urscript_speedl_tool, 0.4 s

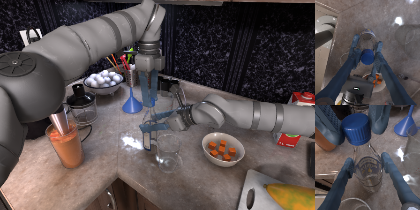R -28 403 509, -74 51 44, 51 -1 86, 62. L -25 302 508, 0 100 0, 39 0 92, 29. Camera 538, 0 54 84, 100 0 0

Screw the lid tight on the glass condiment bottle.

speedl(in_tool([0.002, 0.000, 0.000, -0.02, 0.00, 0.00]), a=5) # right
rq_move(146) # right
speedl(in_tool([0.000, 0.000, -0.002, 0.00, 0.00, -0.41]), a=5) # left
rq_move(215) # left
